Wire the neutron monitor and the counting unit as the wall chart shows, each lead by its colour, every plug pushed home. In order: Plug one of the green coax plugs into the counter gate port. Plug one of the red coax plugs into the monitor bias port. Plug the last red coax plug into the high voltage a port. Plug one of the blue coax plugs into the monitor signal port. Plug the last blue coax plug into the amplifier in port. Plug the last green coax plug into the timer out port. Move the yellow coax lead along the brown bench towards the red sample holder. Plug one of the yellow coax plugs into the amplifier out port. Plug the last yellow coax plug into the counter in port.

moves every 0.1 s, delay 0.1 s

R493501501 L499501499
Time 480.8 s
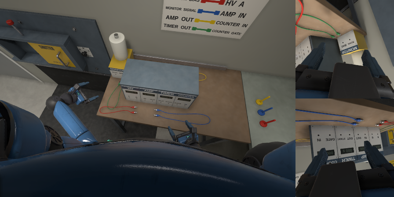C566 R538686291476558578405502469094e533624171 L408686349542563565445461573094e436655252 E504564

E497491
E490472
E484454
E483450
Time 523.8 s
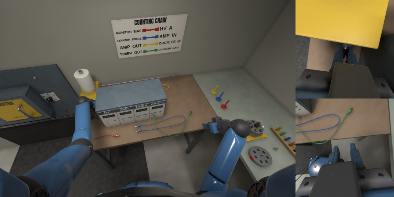C553 R582678335486586550597501525028e548660246 L395711390491589544598500519013e423645292 E500552

L497502506501500500500
L498502501500500500500
L499503501
L499503501500500500514
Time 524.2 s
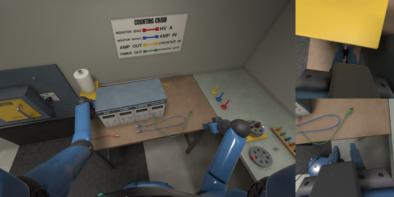C553 R582679334486586549597501525028e548659245 L395711388491590544598500519013e424646289 E500552

hold
hold
hold
L499501501
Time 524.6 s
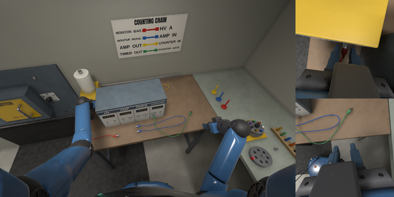C553 R582679334486586549597501525028e548659245 L395711388491590544598500519027e424646290 E500552

L500492497
L500483491
L495484487500502500500
L489491485500506499504
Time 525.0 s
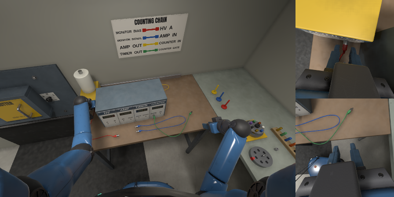C553 R582679334486586549597501525028e548659245 L394705384492589544598501518027e424648285 E500552

L482501483500510499500
L478509482501513498500
L481512480501516498500
L488512478501517499497
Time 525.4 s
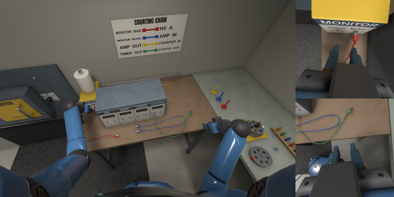C553 R582679334486586549597501525028e549659245 L387706374504589546600498495031e421650280 E500552

L501508477500518499500
L514504475500519500500
L523499475500519501500
L527498475500518500500
